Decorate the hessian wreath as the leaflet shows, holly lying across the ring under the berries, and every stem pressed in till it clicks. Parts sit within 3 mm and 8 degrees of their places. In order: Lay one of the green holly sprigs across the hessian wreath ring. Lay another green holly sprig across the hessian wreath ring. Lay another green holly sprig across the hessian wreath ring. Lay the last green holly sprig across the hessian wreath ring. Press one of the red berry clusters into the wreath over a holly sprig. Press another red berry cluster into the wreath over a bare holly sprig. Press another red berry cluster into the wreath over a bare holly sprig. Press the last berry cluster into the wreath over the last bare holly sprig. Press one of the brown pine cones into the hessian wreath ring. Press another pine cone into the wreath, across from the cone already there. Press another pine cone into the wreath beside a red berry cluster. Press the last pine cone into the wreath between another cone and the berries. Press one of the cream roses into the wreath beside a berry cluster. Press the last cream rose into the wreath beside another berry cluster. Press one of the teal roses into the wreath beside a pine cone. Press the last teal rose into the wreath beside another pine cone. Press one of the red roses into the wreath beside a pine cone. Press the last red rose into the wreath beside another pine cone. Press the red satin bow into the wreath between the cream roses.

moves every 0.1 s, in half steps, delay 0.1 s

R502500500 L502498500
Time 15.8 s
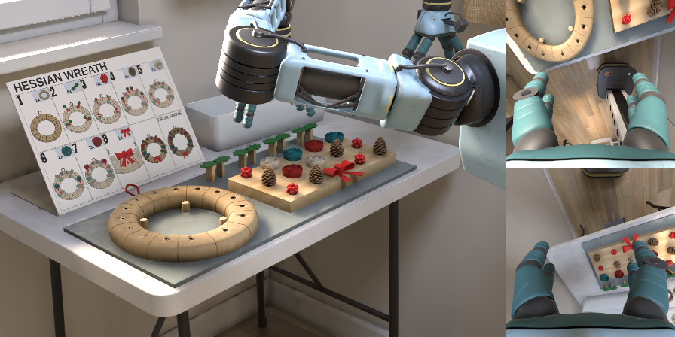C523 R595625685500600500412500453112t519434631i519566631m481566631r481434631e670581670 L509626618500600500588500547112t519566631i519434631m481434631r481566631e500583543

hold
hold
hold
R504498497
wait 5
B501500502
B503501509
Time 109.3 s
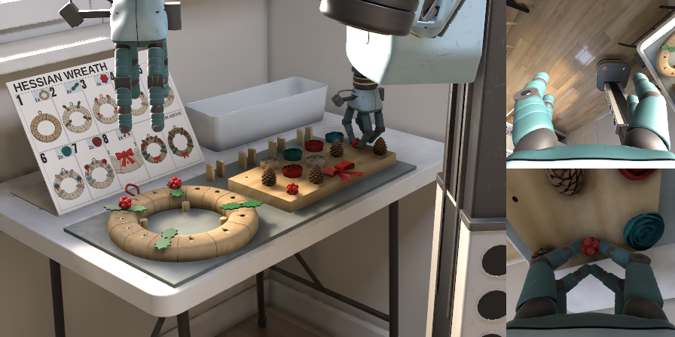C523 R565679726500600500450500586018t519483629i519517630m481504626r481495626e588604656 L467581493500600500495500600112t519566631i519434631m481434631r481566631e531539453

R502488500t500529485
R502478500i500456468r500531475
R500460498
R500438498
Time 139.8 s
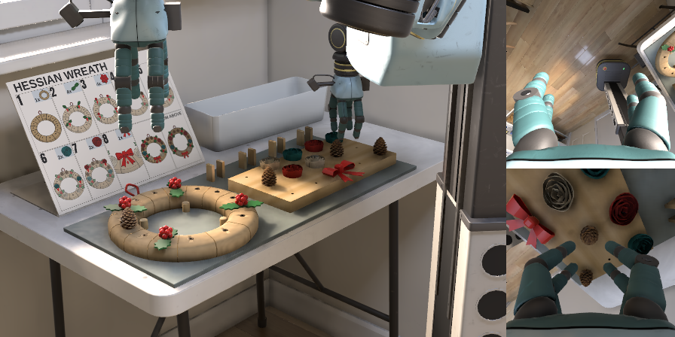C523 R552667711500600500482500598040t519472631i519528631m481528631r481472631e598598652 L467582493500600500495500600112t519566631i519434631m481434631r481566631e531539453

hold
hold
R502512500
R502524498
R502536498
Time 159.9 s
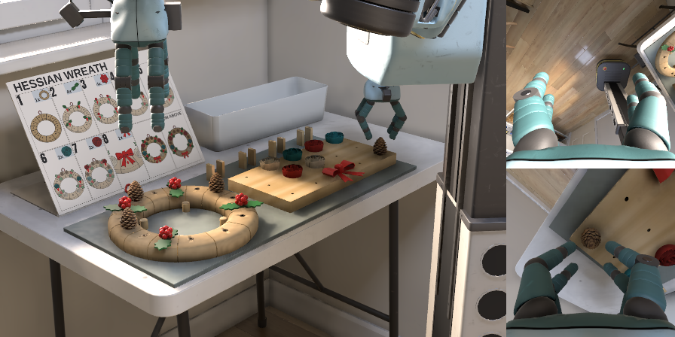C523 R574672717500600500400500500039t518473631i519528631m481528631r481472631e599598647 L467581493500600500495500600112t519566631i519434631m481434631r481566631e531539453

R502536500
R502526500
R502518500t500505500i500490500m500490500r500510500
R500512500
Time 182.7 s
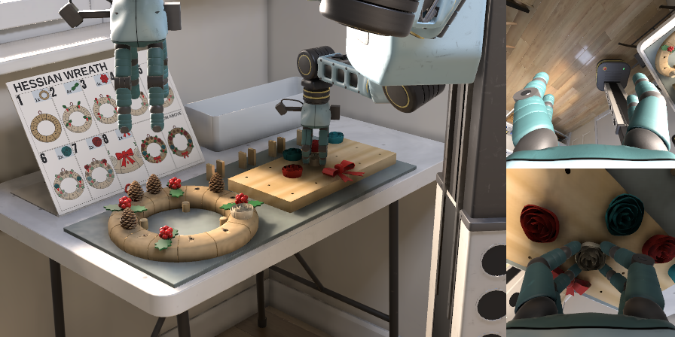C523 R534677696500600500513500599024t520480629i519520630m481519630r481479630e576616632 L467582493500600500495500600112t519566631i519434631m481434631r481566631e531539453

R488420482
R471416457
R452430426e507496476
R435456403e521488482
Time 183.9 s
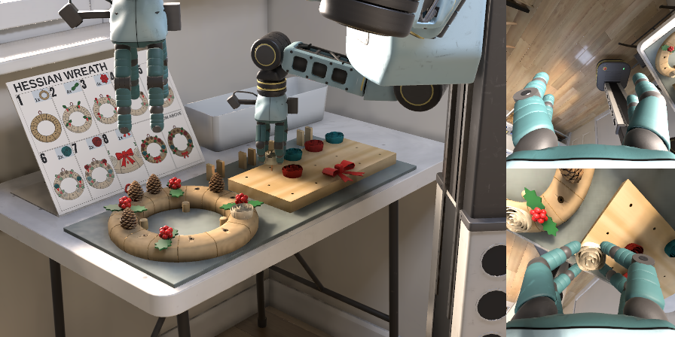C523 R506661652500600501514499599024t520480629i519520630m481519630r481479630e577615626 L467582493500600500495500600112t519566631i519434631m481434631r481566631e531539453

R420498377e447520490
R422498379e440518484
R422498379e431518483
R422498379t498524489i501459474m501461475r501541474e426516486
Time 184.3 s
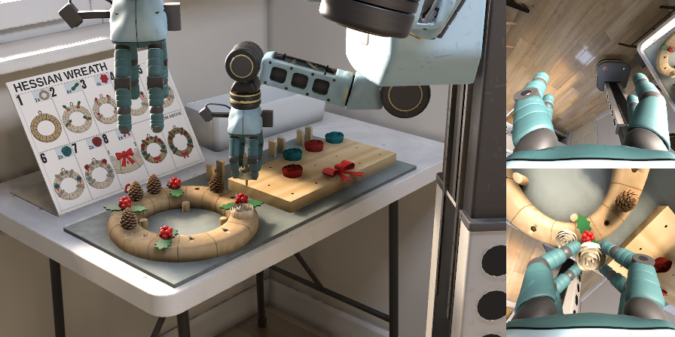C523 R493661632501600501514499599024t520480629i519520630m481519630r481479630e568618624 L467582493500600500495500600112t519566631i519434631m481434631r481566631e531539453

R420498379e419512484
R420500379e414510489
R426500384e413506491
R434504397t499525489i501459474m501460475r501541474e416504499
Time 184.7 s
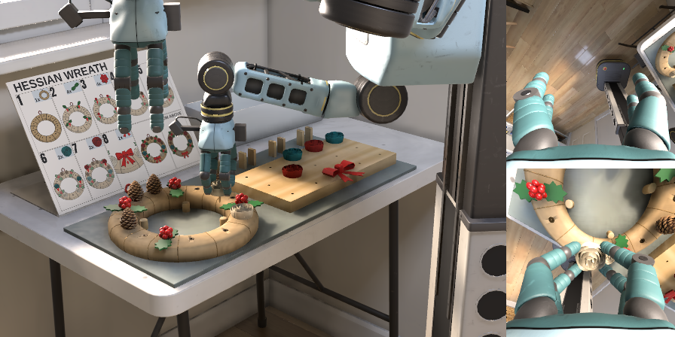C523 R482661615501600501514499599024t519480629i519520630m481519630r481479630e558620622 L467582493500600500495500600112t519566631i519434631m481434631r481566631e531539453

R446506417i501459473m501460474r501541473e431500493
R461508439498500500500e448498494
R476506462i501459474m501460475r501541474e465498499
R488504480i501459474m501461475r501541474
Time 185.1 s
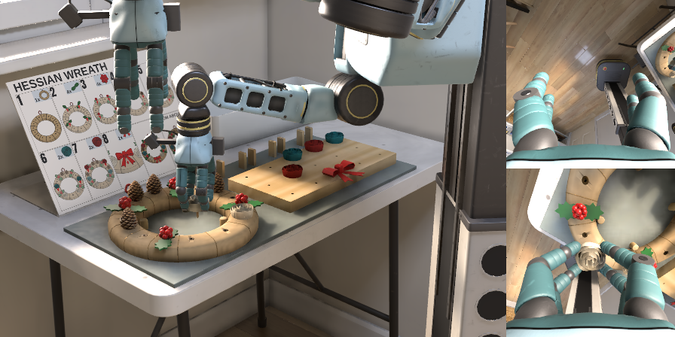C523 R472663601501600502514498599024t519480629i519520630m481519630r481479630e545620621 L467582493500600500495500600112t519566631i519434631m481434631r481566631e531539453

hold
Ri501460474m501461475r501541474
Ri501460474m501461475r501541474
Ri501460474m501461475r501541475
Ri501460474m501461475r501541475
R499510504i501460474m501461475r501541475
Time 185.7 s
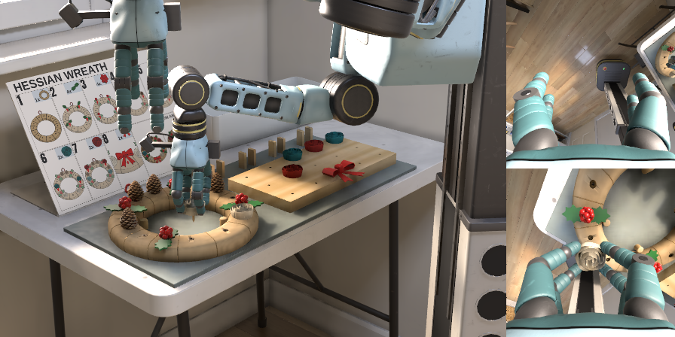C523 R472663600501600501514499599024t519480629i519520630m481519630r481479630e544620621 L467582493500600500495500600112t519566631i519434631m481434631r481566631e531539453

R495522505i501460474m501461475r501541475
R493532506t499524490i501460474m501461475r501541475
R493536504i501460474m501461475r501541475
R495534503500500502500i501460474m501461475r501541475
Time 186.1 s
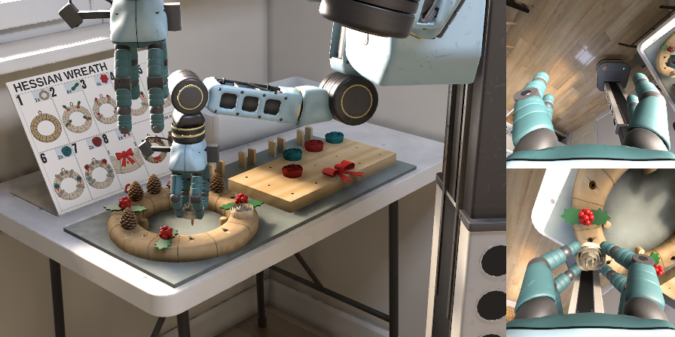C523 R471666600501600501514499599024t519480629i519520630m481519630r481479630e543620621 L467582493500600500495500600112t519566631i519434631m481434631r481566631e531539452

R498532502i501460474m501461475r501541474
R500530502i501460474m501461475r501541474
R502530502t499525488i501459472m501460473r501542472
R502530502t499526488i501458471m501459472r501543471
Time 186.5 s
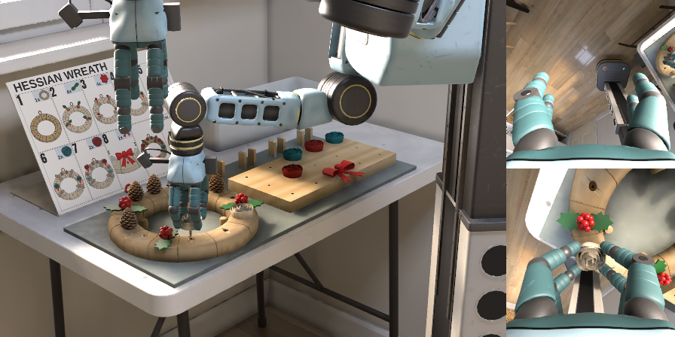C523 R470671600500600501513499599025t519479629i519520630m481519630r481479630e543620622 L467582493500600500495500600112t519566631i519434631m481434631r481566631e531539453

R502530502i501458471m501459472r501543471
R502530502i501458471m501459472r501543471
R502528502i501458471m501459472r501543471
R502524502i501458471m501459472r501543471
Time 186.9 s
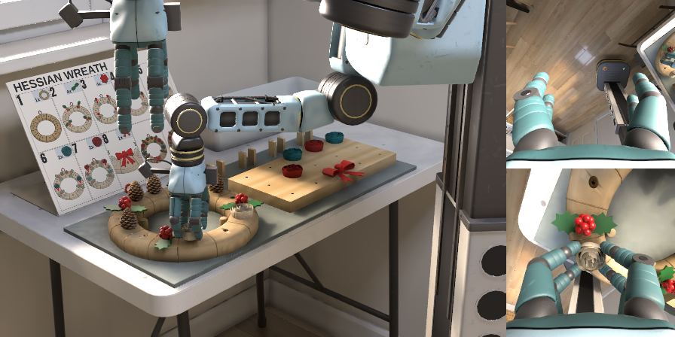C523 R470677600500600501514499599024t519480629i519520630m481519630r481479630e543620622 L467582493500600500495500600112t519566631i519434631m481434631r481566631e531539452

R502522502i501458471m501459472r501543471
R500524502i501458471m501459472r501543471
R500522502t499528486i500458472r500542472
hold
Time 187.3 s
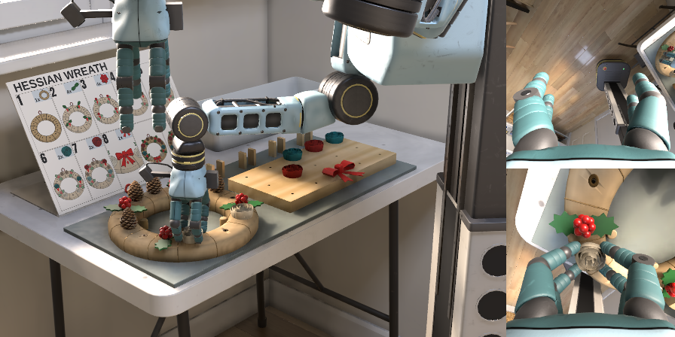C523 R470678600500600501514499599024t519480629i519520629m481519629r481479630e543620622 L468581493500600500495500600112t519566631i519434631m481434631r481566631e531539453

hold
R500510502
R502500502t499521491i500466482m500467482r500534482
R500496502t500508498i500487496m500488496r500513496
R500494502t500499500i500501500m500501500r500499500
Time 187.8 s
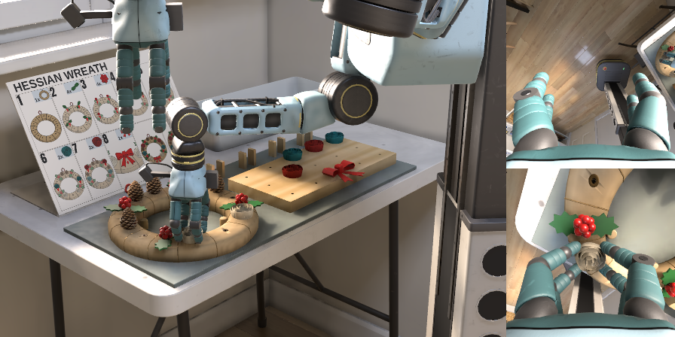C523 R470677600500600501514499599024t519480629i519520630m481519630r481479629e543620622 L468582493500600500495500600112t519566631i519434631m481434631r481566631e531539453

R502492502t500497500i500503500m500503500r500497500
R502488502t500496500i500503500m500503500r500496500
R502478502500502500500r500498500
R503466505500504500500
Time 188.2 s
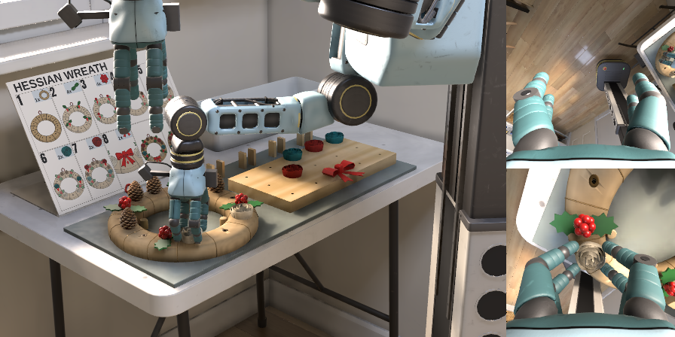C523 R470677600500600501514499599032t520476629i519524630m481523630r481475630e543620622 L467582493500600500495500600112t519566631i519434631m481434631r481566631e531539453

R509450516500508500500i500502500m500503500r500499500e506502507
R517440535500510500500t499496501i500505501m500506501r500496501
R534448567500510500500t499495502i500506501m500506501r500495501
R548464598500510500500m500505501
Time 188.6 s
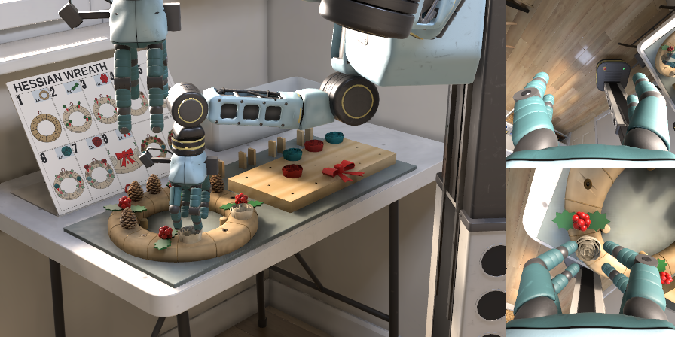C523 R471670602500600501517499599036t520474629i519526630m481526630r481474630e545620622 L467582493500600500495500600112t519566631i519434631m481434631r481566631e531539453

R559482619500510500500
R565492630500510498500t500499500r500498500
R565498632500510498500t500499500i500501500
R565500632500510498500m500501500e566492556
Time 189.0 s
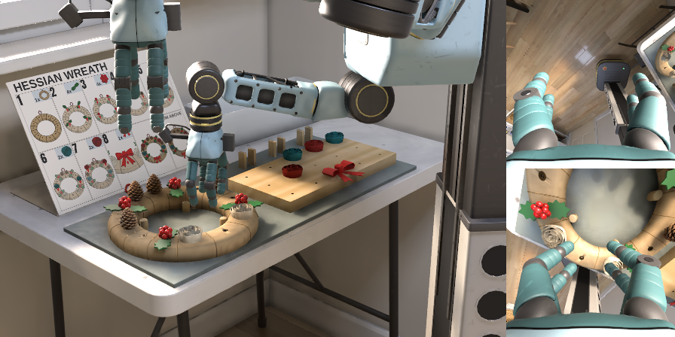C523 R480665621500600500523500597044t519470631i519530631m481530631r481470631e557621631 L467582493500600500495500600112t519566631i519434631m481434631r481566631e531539453

R565502632502510500500
R566502634502510500500
R566500634502510500500
R565500632502510500500
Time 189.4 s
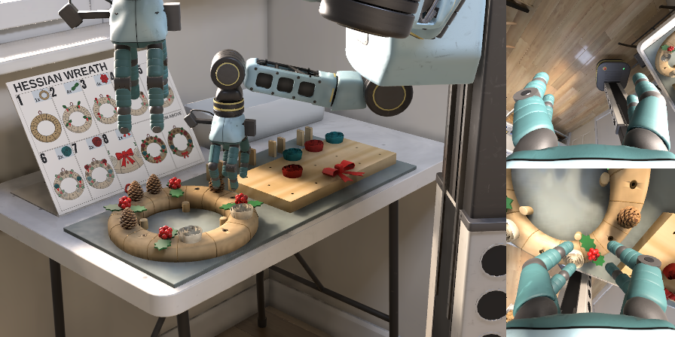C523 R489665639500600500528500596045t519469631i519531631m481531631r481469631e565619637 L467582493500600500495500600112t519566631i519434631m481434631r481566631e531539453

R565500632502510500500
R565500630502510500500
R565500632502510498500e539478539
R565500632502510498500e533478540
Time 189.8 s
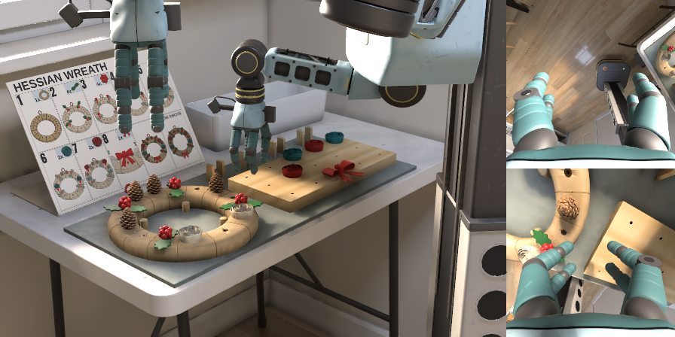C523 R499665660500600500533500594045t519469631i519531631m481531631r481469631e573616643 L467582493500600500495500600112t519566631i519434631m481434631r481566631e531539453

R565500630500510500500e528478539
R565500630500512500500
R565500630500512500500
R565500628502510500500
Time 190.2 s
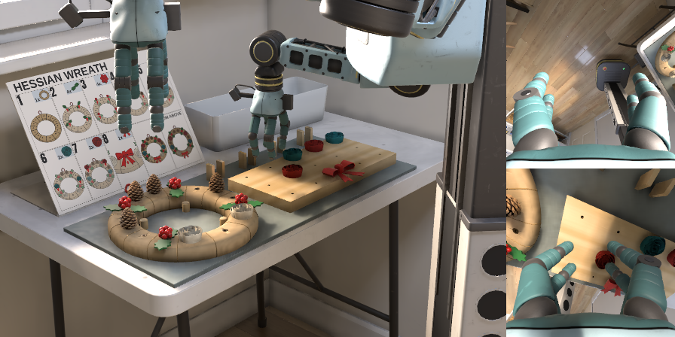C523 R509665681500600499538501592046t519469631i519531631m481531631r481469631e578613649 L467582493500600500495500600112t519566631i519434631m481434631r481566631e531539453

R558502617502510500500
R551504602502510500500
R540506578502510500500
R530508555
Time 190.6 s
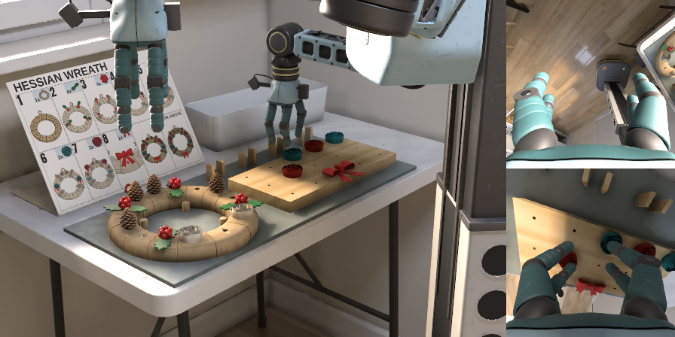C523 R518666700500600499544501590046t519469631i519531631m481531631r481469631e579610655 L467582493500600500495500600112t519566631i519434631m481434631r481566631e531539453

R519506533502504500500
hold
hold
hold
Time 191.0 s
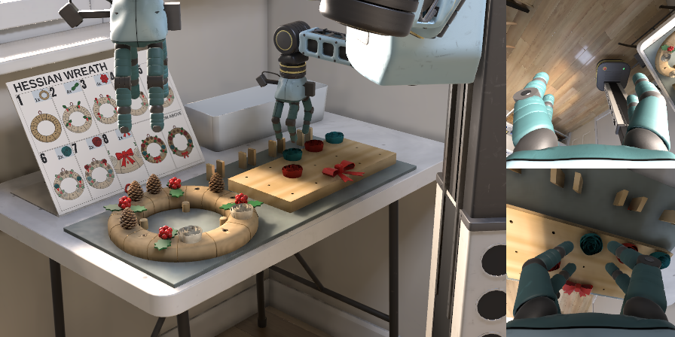C523 R522667708500600500547500588046t519469631i519531631m481531631r481469631e579610657 L467582493500600500495500600112t519566631i519434631m481434631r481566631e531539453

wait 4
R502500498
hold
hold
hold
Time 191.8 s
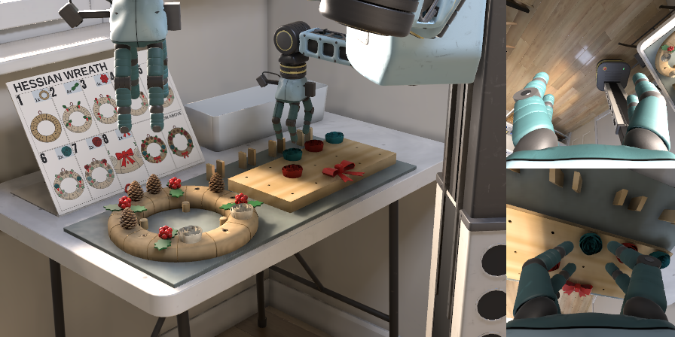C523 R522667707500600500547500588046t519469631i519531631m481531631r481469631e579610657 L467582493500600500495500600112t519566631i519434631m481434631r481566631e531539453

R502512500
R502526500
R502540500
R500546500
R502546500
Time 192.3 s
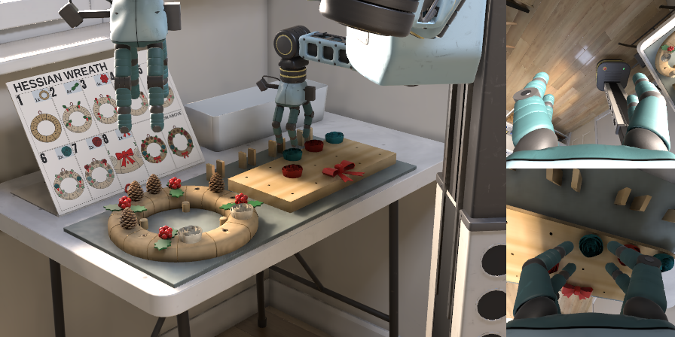C523 R522670708500600500547500588046t519469631i519531631m481531631r481469631e578610657 L467582493500600500495500600112t519566631i519434631m481434631r481566631e531539453

R502542500
R502532500
R502524500t500506500i500494500m500494500r500506500
R502514500t500503499i500495499m500495499r500504499
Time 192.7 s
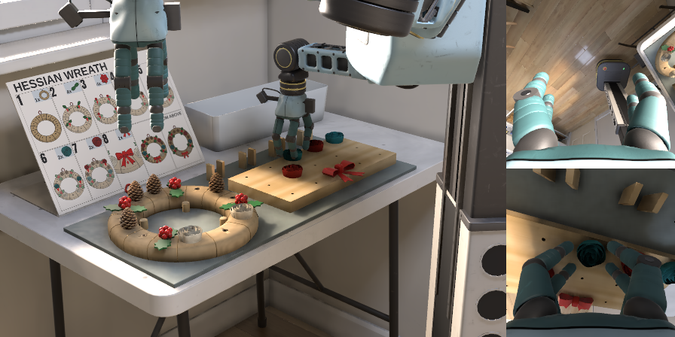C523 R522678707500600500547500588045t519469631i519531631m481531631r481469631e577611656 L467582493500600500495500600112t519566631i519434631m481434631r481566631e531539453

R502508500t500514496i500478494m500478494r500521494
Rt500505500i500495500m500495500r500504500
Ri500501501m500501501r500497501
Rt500509498i500485496m500485496r500515496
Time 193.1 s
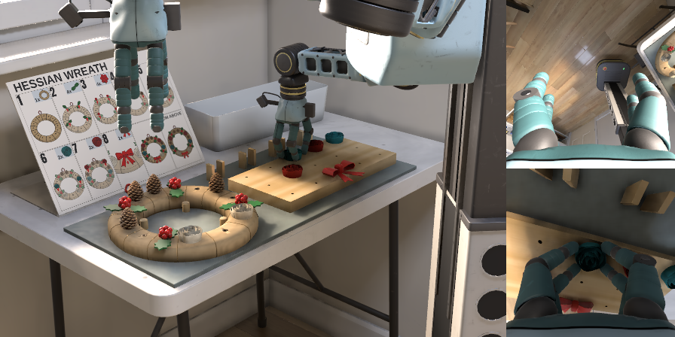C523 R522679707500600500547500588030t519477630i519523630m481523630r481476630e577611656 L467582493500600500495500600112t519566631i519434631m481434631r481566631e531539453

Rt500522491i500465483m500465483r500535484
Rt500524489i500462479m500462479r500538480
Rt499519492i500468484m500467484r500532485
Rt499518493i500470485m500469485r500530486
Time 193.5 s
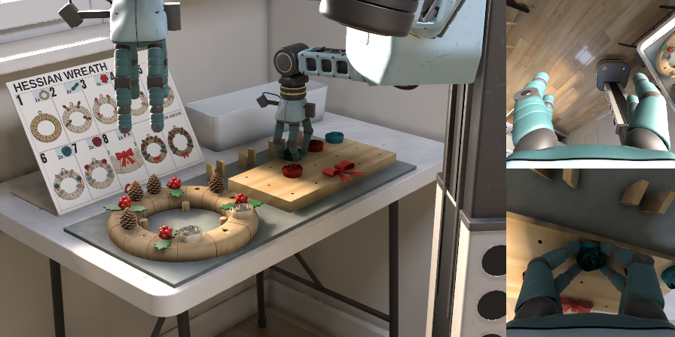C523 R522679707500600500547500588025t520479629i519520630m481521630r481479630e577611656 L467582493500600500495500600112t519566631i519434631m481434631r481566631e531539453

R500496500t499517493m500470485r500529486
R500488500i500471486
R500476500e509492506
R500458498t499517494m500471486r500529487
R499436496
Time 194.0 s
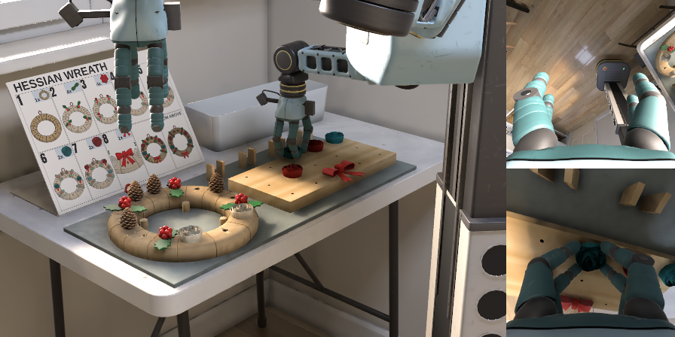C523 R522677708500600500547500588025t520479629i519520630m481521630r481479630e577611656 L467581493500600500495500600112t519566631i519434631m481434631r481566631e531539453

R488420480
R470414453t499520492i500468483m500467483r500533484
R450430424t499522490i500464479m500463479r500536480
R433456401t499525488i500461476m500460476r500539477
